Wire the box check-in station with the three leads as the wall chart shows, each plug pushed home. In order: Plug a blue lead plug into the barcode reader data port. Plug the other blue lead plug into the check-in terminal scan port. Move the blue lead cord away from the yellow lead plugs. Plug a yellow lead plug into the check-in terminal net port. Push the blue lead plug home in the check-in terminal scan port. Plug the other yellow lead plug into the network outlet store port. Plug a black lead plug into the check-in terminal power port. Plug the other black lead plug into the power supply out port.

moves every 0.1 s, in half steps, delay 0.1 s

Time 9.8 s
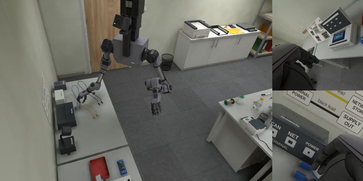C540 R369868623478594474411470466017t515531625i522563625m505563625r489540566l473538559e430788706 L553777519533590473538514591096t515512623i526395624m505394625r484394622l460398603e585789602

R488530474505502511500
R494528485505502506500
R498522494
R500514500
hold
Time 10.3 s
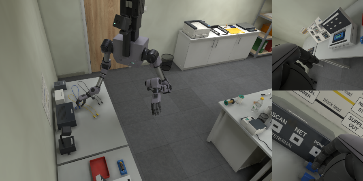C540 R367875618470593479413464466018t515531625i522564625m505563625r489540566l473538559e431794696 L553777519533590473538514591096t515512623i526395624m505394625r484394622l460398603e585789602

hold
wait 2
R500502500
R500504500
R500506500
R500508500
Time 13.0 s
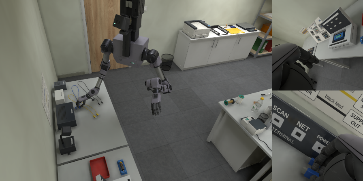C540 R365879618469593479413463466007t515538622i522560624m505559623r489540563l473538556e429795694 L553777519533590473538514591096t515512623i526395624m505394625r484394622l460398603e585789602

Rm500496499r500500497l500500498
Rt501508498i500496499r500501497l500501498
Ri500495499l500501498
R500496500r500501498l500501498
R502478499499506498500t501509497m500495498r500501498l500501498
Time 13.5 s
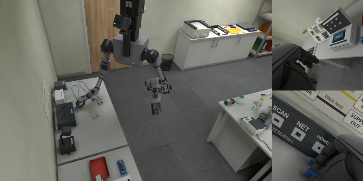C540 R365879618469593479413463466006t515538623i522559624m505559624r488541558l473539553e429795694 L553777519533590473538514591096t515512623i526395624m505394625r484394622l460398603e585789602

R500458497496512498500i500494499m500495499
R499452496492522496500t501510497r500501499l500501499
R496454495490530493500
R498462494489536491500
R497468492489536491500t501512496i500494498m500495498r500501499
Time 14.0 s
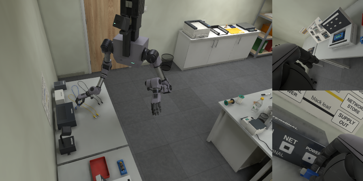C540 R365869617470593478407466484006t515537623i521558625m505558625r488542556l472540551e433794696 L553777519533590473538514591096t515512623i526395624m505394625r484394622l460398603e585789602

R497470492489536491500
R497470492489536491500
R497472492487536492500
R497472492487536492500
R496474491490536493500
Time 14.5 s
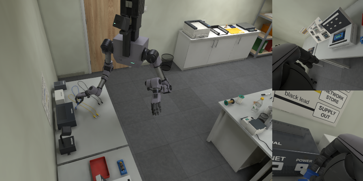C540 R364861615470593477405474519006t515538623i521558625m505558625r488543555l472540551e438797690 L553777519533590473538514591096t515512623i526395624m505394625r484394622l460398603e585789602

R496478488490536493500
R495484486489536491500
R495486486489536491500
R493488487489536491500
R495488486489536491500
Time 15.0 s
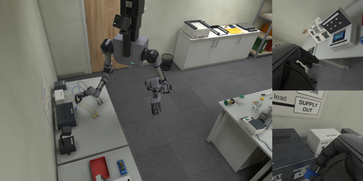C540 R363856612470593477415485551006t515538623i521558625m505558625r488543555l472540551e438799681 L553777519533590473538514591096t515512623i526395624m505394625r484394622l460398603e585789602

R495488486489536491500
R495488486489536491500
R493488487489534491500
R493488487489534491500
R493488487489536491500
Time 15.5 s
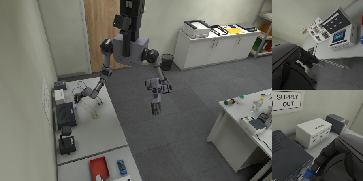C540 R362853609470592476435499576006t515538623i521558625m505558625r488543555l472540551e435801671 L553777519533590473538514591096t515512623i526395624m505394625r484394622l460398603e585789602

R496488488490534493500
R497492492494520495500
hold
hold
R500500500t503511497
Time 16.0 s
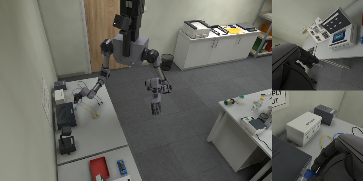C540 R361851607470592475451507587006t515538623i521558625m505558625r488543555l472540551e431801665 L553777519533590473538514591096t515512623i526395624m505394625r484394622l460398603e585789602

B501501501
B505505509
Rt502512496i499493498m500494498 B514513524
B524523541
R504500492500502500500 B533533556
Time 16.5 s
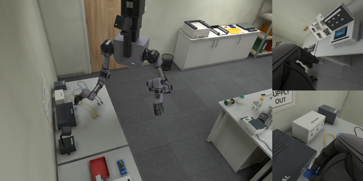C540 R364851597471592475447507584005t516537624i521558625m505557625r488543555l472540551e432801660 L560777518534590474534514593096t515512623i526395624m505394625r484394622l460398603e587789601

B537538564
B539541570
B538539568
B534535561
B527528549
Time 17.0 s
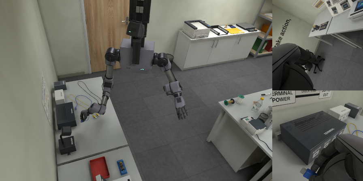C540 R395851542478592469429507570005t516537624i521558625m505557625r488543555l472540551e444801621 L604777511539590483511514598096t515512623i526395624m505394625r484394622l460398603e610789600

B518519534
B509509516
hold
Rt501513495m500495498
hold
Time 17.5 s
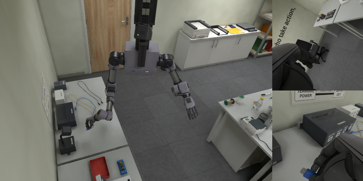C540 R408851526480592467424506564005t516537624i521558625m505557625r488543555l472540551e453801605 L619777512540590486503514599096t515512623i526395624m505394625r484394622l460398603e620789601

hold
hold
hold
R492508479497504492500
R484518455492510486500
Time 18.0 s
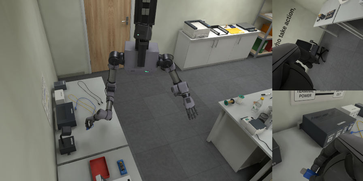C540 R408851526481592467424507564005t515537624i521558625m505557625r488543555l472540551e453801605 L619777512541590486503514599096t515512623i526395624m505394625r484394622l460398603e619789601

R476524433489514481500
R477530430489514478500
R482540444490512480500
R485548459491510484500
R491548474493508487500
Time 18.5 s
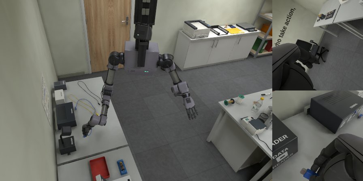C540 R403860510492591460434525571005t515537624i521558625m505557625r488543555l472540551e446799590 L619777512541590486503514599096t515512623i526395624m505394625r484394622l460398603e619789601

R495540484496506491500
R497524492
hold
R500500500
hold
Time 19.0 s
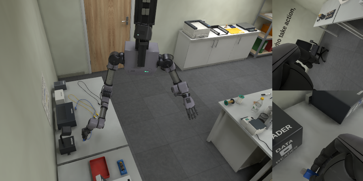C540 R402867507496591458438531573005t515537624i521558625m505557625r488543555l472540551e445797584 L619777512541590486503514599096t515512623i526395624m505394625r484394622l460398603e619789601

R500500500497500500500
R496504501489502491500
R488508501479504481500
R484508502474506477500
R485506503471506477500
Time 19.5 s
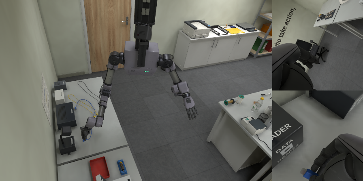C540 R401868506502586449443543570005t515537624i521558625m505557625r488543555l472540551e442797587 L619777512540590486503514599096t515512623i526395624m505394625r484394622l460398603e619789601

R487508502471506477500
R487510502471506477500
R488508501472506476500
R488508501472506476500
R487510502474506477500
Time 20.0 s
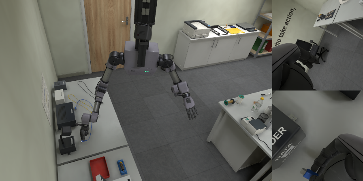C540 R398870506515568428459571558005t515537624i521558625m505557625r488543555l472540551e431795598 L619777512540590486503514599096t515512623i526395624m505394625r484394622l460398603e619789601

R487510502471504477500
R488510501471504477500
R487510502472506476500
R488510501472506476500
R488510501474506477500
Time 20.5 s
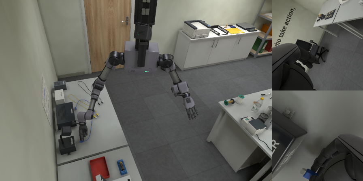C540 R395871505522543413479590539005t515538624i521558625m505557625r488543555l472540551e423792604 L619777512540590486503514599096t515512623i526395624m505394625r484394622l460398603e619789601

R486512501472506478500
R484512499475504479500
R476510495481504484500
R474508492490502493500
R484506492496500498500
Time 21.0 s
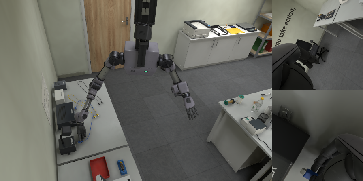C540 R390873504523519405497598519005t515538624i521558625m505557625r488543555l472540551e418789602 L619777512541590486503514599096t515512623i526395624m505394625r484394622l460398603e619789601

R496504498
hold
hold
R498504501t502515495i500493497
R494504502500498500500i499492497
R493504500t502516494
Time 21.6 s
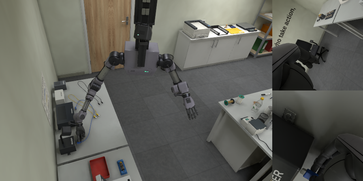C540 R389873504523519405497598519005t515537624i521557625m505556625r488543555l472540551e417788598 L619777512541590486503514599096t515512623i526395624m505394625r484394622l460398603e619789601

R493504500
R494502499
R494502499
R493500497
R493500497
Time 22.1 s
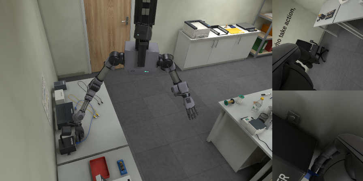C540 R387874503524519405497598519005t515537624i521557625m505556625r488543555l472540551e416787596 L619777512541590486503514599096t515512623i526395624m505394625r484394622l460398603e619789601

R493500497
hold
hold
R493502497496500501500
R490504497494500499500
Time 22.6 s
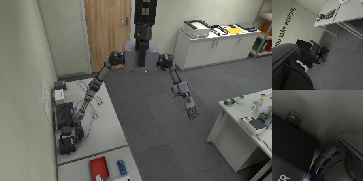C540 R387874503524519405498598519005t515537624i521557625m505556625r488543555l472540551e416787595 L619777512541590486503514599096t515512623i526395624m505394625r484394622l460398603e619789601

R490500497502500503500m500495497
R490498497507500507500
hold
R490498497494500502500
hold
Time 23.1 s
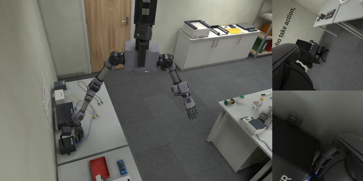C540 R386874503524522405497598522005t514536624i521556625m505555624r488543555l472540551e416787595 L619777512541590486503514599096t515512623i526395624m505394625r484394622l460398603e619789601

R492500496496500501500
hold
hold
R503500500
R512500503
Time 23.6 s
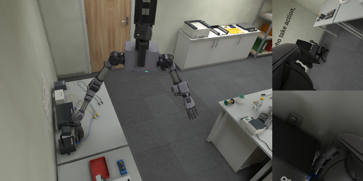C540 R386874503524520405497598520005t514535624i521556624m505555624r488543555l472540551e416787594 L619777512541590486503514599096t515512623i526395624m505394625r484394622l460398603e619789601

R517502507
R520502508t501516494
R516502505
hold
hold
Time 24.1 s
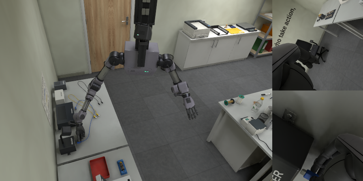C540 R389873504524520405496598519005t515536624i521556625m505556624r488543555l472540551e417788599 L619777512541590486503514599096t515512623i526395624m505394625r484394622l460398603e619789601

hold
R500500500500504493500
R496498498499508488500
R493496497499506491500
R492498496t502515495m500493497
R492500496
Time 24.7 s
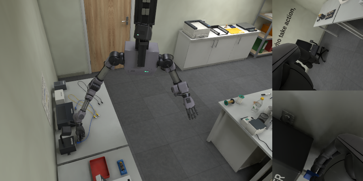C540 R388873504522518404502598519005t514536624i521556625m505556625r488543555l472540551e416787598 L619777512541590486503514599096t515512623i526395624m505394625r484394622l460398603e619789601

R492498496
R493498497
R495498496
R495498496
hold
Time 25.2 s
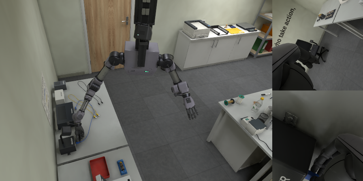C540 R387873503522518404503598519005t514536624i521556625m505556625r488543555l472540551e415787596 L619777512541590486503514599096t515512623i526395624m505394625r484394622l460398603e619789601

hold
R495500496497500500500
R492502496496500498500
R493498497503500500500
R492494499511500505500
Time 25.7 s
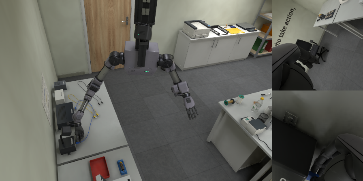C540 R387873503522516404504598517005t513536624i521556624m505556625r488543555l472540551e415786594 L619777512541590486503514599096t515512623i526395624m505394625r484394622l460398603e619789601

R493494497505500504500
R492498496496502501500
R492498496494502499500
Rm500492496
hold
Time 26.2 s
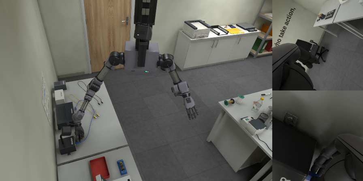C540 R387873503522518404503598519005t513536624i521556625m505557625r488543555l472540551e415787595 L619777512541590486503514599096t515512623i526395624m505394625r484394622l460398603e619789601

hold
R500498500
R508498504
R515500507
R517500507
R514500505
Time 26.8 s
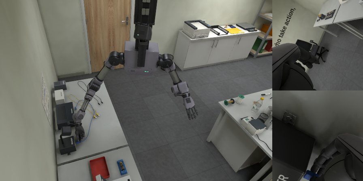C540 R388873504522518404502598519005t514536624i521556625m505556625r488543555l472540551e416787598 L619777512541590486503514599096t515512623i526395624m505394625r484394622l460398603e619789601

R504500502
hold
hold
hold
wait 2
R498502501
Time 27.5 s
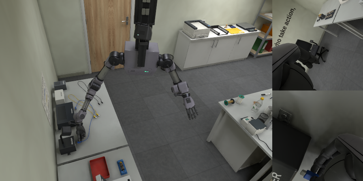C540 R389873504521518404503598519005t514536624i521556625m505556625r488543555l472540551e416788600 L619777512541590486503514599096t515512623i526395624m505394625r484394622l460398603e619789601

hold
R500500500
hold
hold
R496502498501500492500
R490502497504500485500
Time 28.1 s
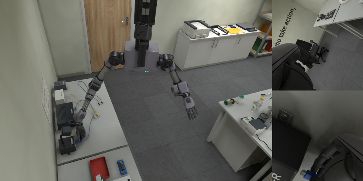C540 R389873504521518404503598519005t514536624i521556625m505556625r488543555l472540551e416788599 L619777512541590486503514599096t515512623i526395624m505394625r484394622l460398603e619789601

R488500494503500488500
R489500495501500494500
R493500497
R493498497
R492498496
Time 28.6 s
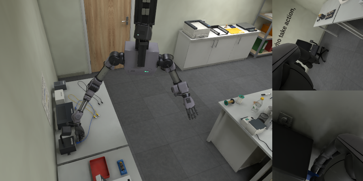C540 R387873503523518404510597520005t514536624i521556625m505556624r488543555l472540551e415786593 L619777512541590486503514599096t515512623i526395624m505394625r484394622l460398603e619789601

R494498495
R495498496
hold
hold
hold
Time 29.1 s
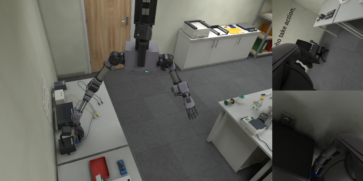C540 R386873503523518404511597521005t513536624i521556625m505556625r488543555l472540551e414785592 L619777512541590486503514599096t515512623i526395624m505394625r484394622l460398603e619789601

R495500496497500500500
R494502495494500499500
R494498495501500502500
R492494496511500505500t505515495
R492496496505500504500m500491495
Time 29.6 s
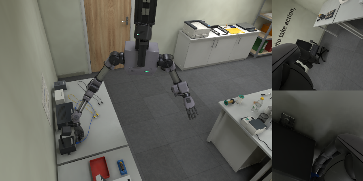C540 R386874503523517404511597520005t513536624i521555624m505557625r488543555l472540551e414785591 L619777512541590486503514599096t515512623i526395624m505394625r484394622l460398603e619789601

R494498495496502501500
R495498494494502499500
hold
hold
Rt505519493i499493497m500490495r500500501
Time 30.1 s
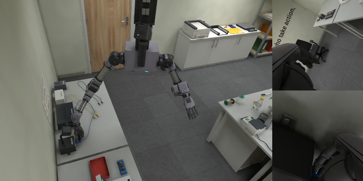C540 R386874503523518404510597521005t513536624i521555624m505556624r488543555l472540551e414785591 L619777512541590486503514599096t515512623i526395624m505394625r484394622l460398603e619789601

Rt506530487i499487495m500485492
R494496495t507533484i499486494m500483491
R493496493i499485493m500483490
R490494493t507533484m500482490
R487494489
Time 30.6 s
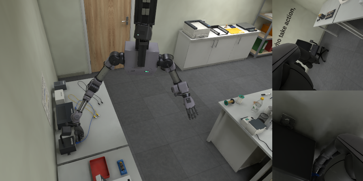C540 R386874503523518404510597521004t513537624i521555624m505557624r488543556l472540551e414785591 L619777513541590486503514599096t515512623i526395624m505394625r484394622l460398603e619789601

R485492489
R483490487
R482490486
R479488485
R478488484
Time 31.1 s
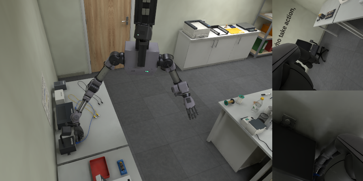C540 R385874503524519405511597522004t512537624i521555624m505557624r488543556l472540551e414785589 L620777513541590486503514599096t515512623i526395624m505394625r484394622l460398603e619789601

R477488482
R476488480t509532484r500500499
R474486482t507533483m500484492
hold
hold
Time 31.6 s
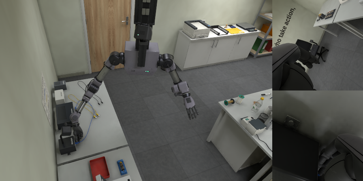C540 R384873502524518405511597522004t512538623i521556624m505558625r488543556l472540551e414784587 L620777513541590486503514599096t515512623i526395624m505394625r484394622l460398603e619789601

hold
R487492489
R494496495
R499498498
R504500502
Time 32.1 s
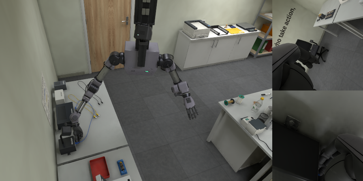C540 R384873502523518405511597521004t512538623i521556624m505558625r488543555l472540551e414784588 L619777513541590486503514599096t515512623i526395624m505394625r484394622l460398603e619789601

R507502503
R508502504
hold
hold
R504502502503500500500t504525489i499487495m500488494
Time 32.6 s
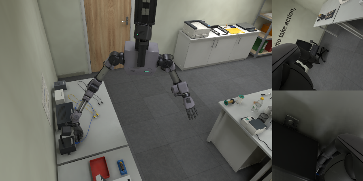C540 R385873503523518404510597521003t514538623i521556625m505557625r488543555l472540551e414785591 L619777512541590486503514599096t515512623i526395624m505394625r484394622l460398603e619789601

R503500500507500503500t501509497i500496498m500496498
R503500500511498505500t500499500i500501500m500501500
R503498500514500505500
R501498502515500504500i500501500
R501496504519500506500t500500499m500500499
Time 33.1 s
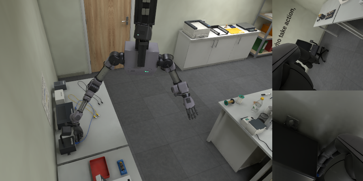C540 R385873503522525406507596528008t514536624i521558625m505559625r488543555l472540551e415786592 L619777512541590486503514599096t515512623i526395624m505394625r484394622l460398603e619789601

R502486513524500510500t500498500i500503500m500503500
R508478524529500516500t500497500
R516466528530498520500r500499502l500499501
R526460526526496526500t501497500i500502500m500502500r500499505l500499504
R532466516523490528500t501494500i501506500m500505500r500499505l500499504
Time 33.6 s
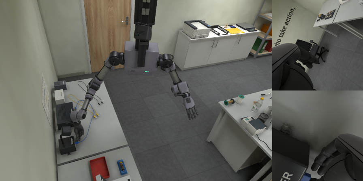C540 R386869507519548414497587548013t514533624i522561625m505561625r488543556l472540551e415787601 L619777512540590486503514599096t515512623i526395624m505394625r484394622l460398603e619789601

R534478510522484526500t501493500i501507500m500506500r500499505l500499505
R532482504523482525500t501494501r500499505l500499504
R530486500523484525500r500499504l500499504
R525490497523484525500m500501500r500499503
R520494493524484527500r500499502
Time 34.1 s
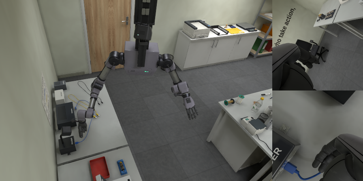C540 R394864511514569429470571564028t515525624i522568625m505568625r489541564l473538558e422792603 L619777512541590486503514599096t515512623i526395624m505394625r484394622l460398603e619789601

R515496489524486527500
R516496488524486527500
R516496488524486527500
R517498490526486528500
R517498490526486528500
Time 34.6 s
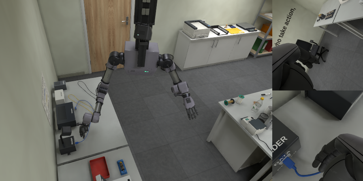C540 R398862510504585447447546571028t515525625i522568625m505568625r489540566l473538559e435796593 L619777512541590486503514599096t515512623i526395624m505394625r484394622l460398603e619789601

R517498490522488526500
R510498493515492517500
hold
R500500500501500502500
hold
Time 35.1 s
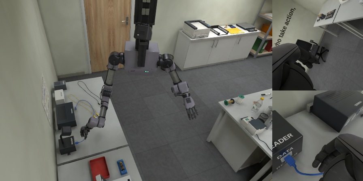C540 R400862508492592461434524571028t515525625i522568625m505568625r489540566l473538559e445797585 L619777512541590486503514599096t515512623i526395624m505394625r484394622l460398603e619789601

hold
R498498501499486506500
R496496505499472508500
R499496508500464510500
R499496506498464511500
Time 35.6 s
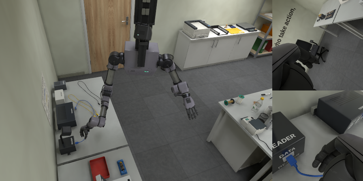C540 R400862508493591460427522565028t515525625i522568625m505568625r489540566l473538559e445798588 L619777512541590486503514599096t515512623i526395624m505394625r484394622l460398603e619789601

R500494503498464511500
R499494506498464511500
R497494507498464511500
R499496506497464510500
R499494506497464510500
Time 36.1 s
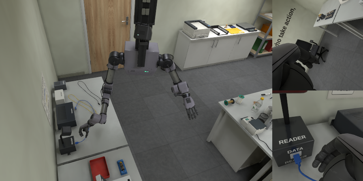C540 R400860510497591458408514537028t515525625i522568625m505568625r489540566l473538559e444799599 L619777512541590486503514599096t515512623i526395624m505394625r484394622l460398603e619789601

R499494506498464511500
R499494506498464511500
R498494504498464511500
R498496504498464511500
R499496506498464511500
